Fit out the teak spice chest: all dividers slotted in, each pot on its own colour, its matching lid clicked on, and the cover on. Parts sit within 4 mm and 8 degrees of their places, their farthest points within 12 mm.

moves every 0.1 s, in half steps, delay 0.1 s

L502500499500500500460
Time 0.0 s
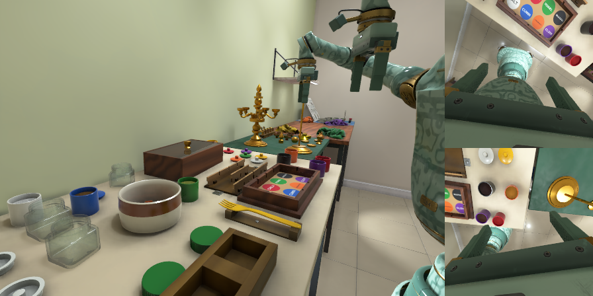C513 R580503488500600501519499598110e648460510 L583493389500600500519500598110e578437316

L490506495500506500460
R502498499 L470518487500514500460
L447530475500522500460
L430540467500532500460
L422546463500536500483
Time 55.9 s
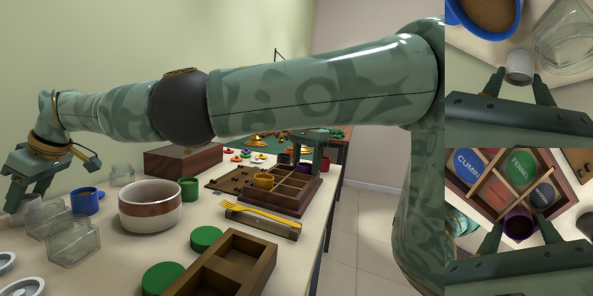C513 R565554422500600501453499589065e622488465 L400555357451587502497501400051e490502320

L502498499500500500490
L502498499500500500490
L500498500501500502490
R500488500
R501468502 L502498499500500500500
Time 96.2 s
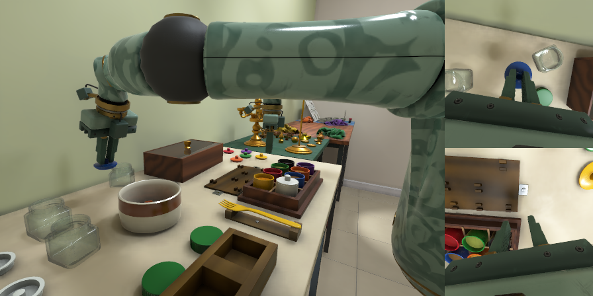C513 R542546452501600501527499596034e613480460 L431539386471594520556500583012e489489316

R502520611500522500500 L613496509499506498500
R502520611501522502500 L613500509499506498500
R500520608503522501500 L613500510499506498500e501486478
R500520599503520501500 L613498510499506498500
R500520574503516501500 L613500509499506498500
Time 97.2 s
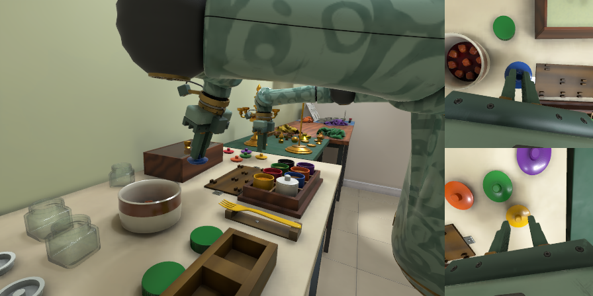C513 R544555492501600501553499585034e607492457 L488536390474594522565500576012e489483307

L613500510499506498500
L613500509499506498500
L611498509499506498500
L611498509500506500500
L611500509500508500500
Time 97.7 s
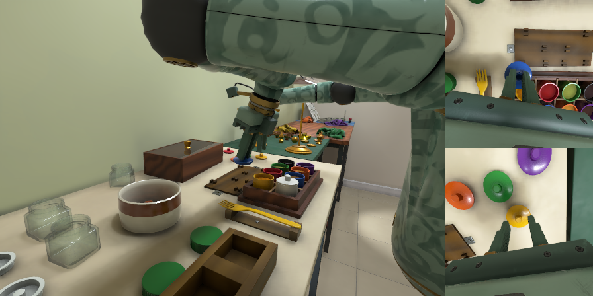C513 R544555492501600501553499585034e607492457 L517536393475594523568500573012e490478321

L611502509499508498500
L606502509501506497500
L595506506501504497500
L567512505499504498500
L537516502
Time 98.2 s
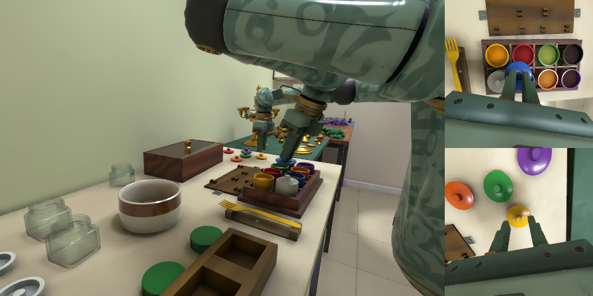C513 R544555492501600501553499585034e607492457 L545537395476594525572500569012e498471342

L515512499
hold
hold
hold
hold
hold
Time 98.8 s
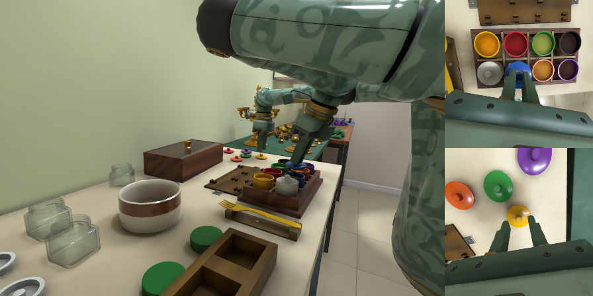C513 R544555492501600501553499585034e607492457 L549540395477594524573500568012e501471347

hold
L501500497
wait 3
L500510500
L498522501503500501500
L500526500
L501522497
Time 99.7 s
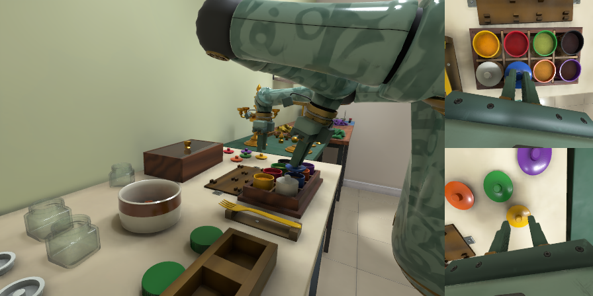C513 R544555492501600501553499585034e607492457 L549542395477594525573500568012e500473347

L502518499
L500516500
L498520501
L498522501
L498524501
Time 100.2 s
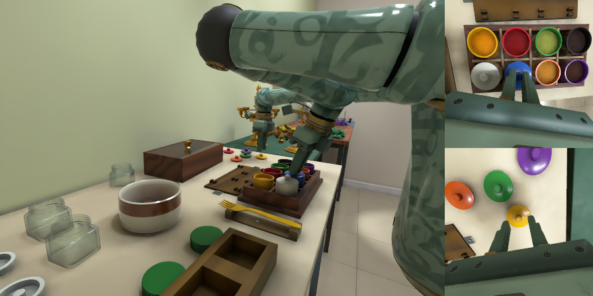C513 R544555492501600501553499585034e607492457 L549546395476594526573499568012e500476348

L498516501497500499500
L498496501
L499476498
L501472497
hold
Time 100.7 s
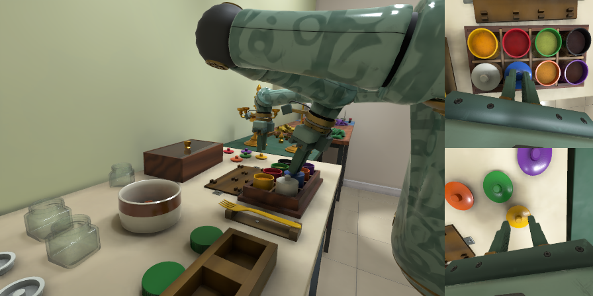C513 R544555492501600501553499585034e607492457 L549545396477594525573500568012e500475348

hold
L500498500
hold
hold
hold
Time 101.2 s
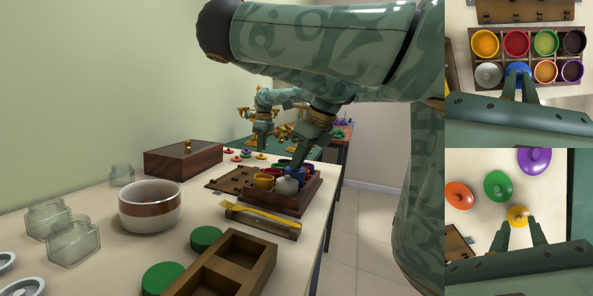C513 R544555492501600501553499585034e607492457 L549543395477594525573500568012e501473348

hold
R499512498 L500508500
R501526497 L502518499
R501530497499500498500 L502520499
R502522499 L500514500500500500522e496518501
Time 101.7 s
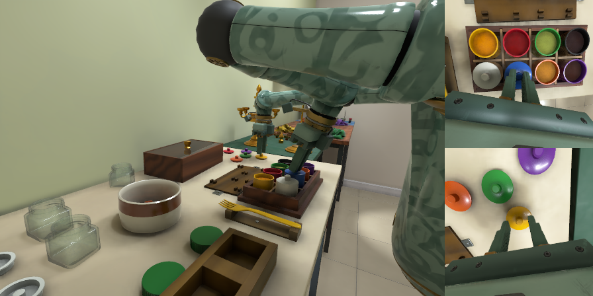C513 R544559492501600501553498585034e606493457 L549546395477594525573500568012e501475348

R501514497
R502506499500500500466 L499498498
L497484499
L492470501499504498500
R499498498 L467464503497510497500
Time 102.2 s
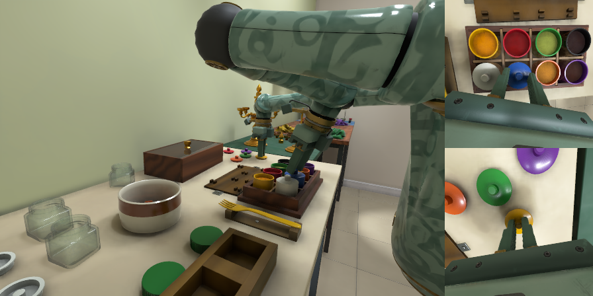C513 R544561492502600501553499585012e606495456 L549545395477594525573500568034e500476348

L440468503494516494500
L417474505489522493500
L407480506489526493500
L403482507489528493500
R502494499 L401482506489526493500
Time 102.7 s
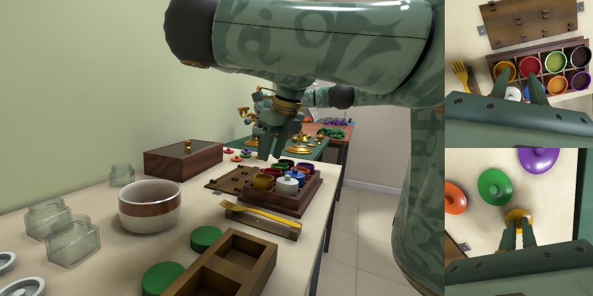C513 R544561492502600501553499585012e605495456 L530538397487597522584499554034e492478331

R501474497 L398484505488526496500e489524460
R500448494 L400486504488528496500
R498422475 L401488506486528496500
R495412453e523440513 L401486506487528498500
R492432427e522444509 L402486503487528498500
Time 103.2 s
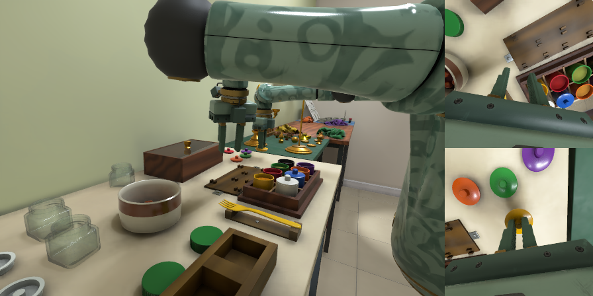C513 R543549489501600501553498585012e608490458 L503534399497599512595499531034e489483321

R489458405 L400488504487526498500
R486478391 L403492505487526500500
R483490387 L413494506490524501500
R485494385498500501500 L437502502492518501500
R485494385 L465508501494510502500
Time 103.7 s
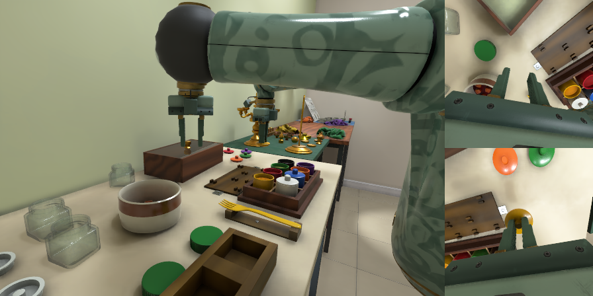C513 R539541463501600502553498585012e611479459 L478532400501600502600498509034e491484327

R485492385 L486506503
R485494385
R485494387
R485494387
R484494389
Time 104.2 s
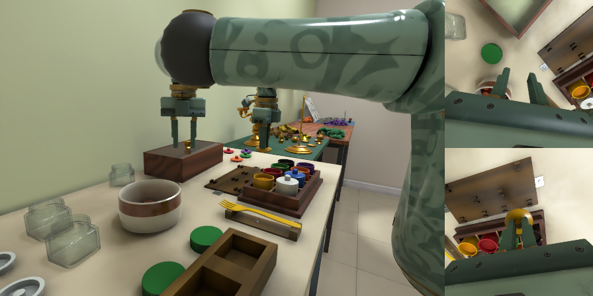C513 R534539433500600501553499585012e604474453 L475533400501600500600499506034e491485330

R484494389
R484494389
R484492389
R485494393
R488500403
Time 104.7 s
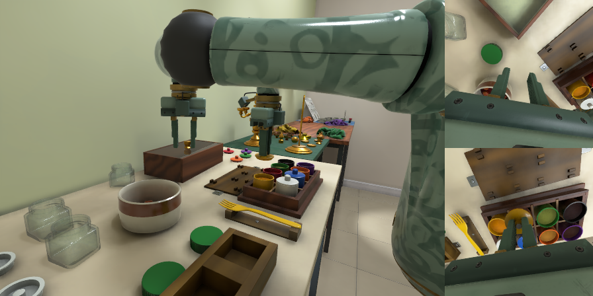C513 R530538404500600501553499585012e593470440 L475533400501600500600499506034e491485330

R492510431
R494516462
R497512486
R501504496
hold
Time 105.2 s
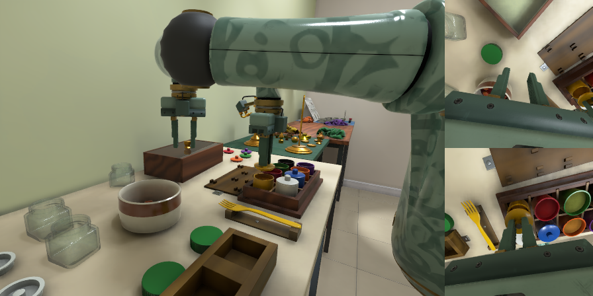C513 R527541392500600501553499585012e586471431 L475533400501600500600499506034e491485330

hold
R501512502
R501522502501500502500
R502526499
R502522499
